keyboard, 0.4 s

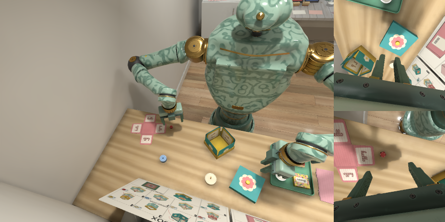R -78 762 523, 0 100 4, 99 -1 12, 85. L 272 698 238, -29 95 9, -33 -1 -94, 22. Base. Camera 859, -11 78 61, 99 14 0

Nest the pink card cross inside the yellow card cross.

R> a83 f16 w41 i1 e7
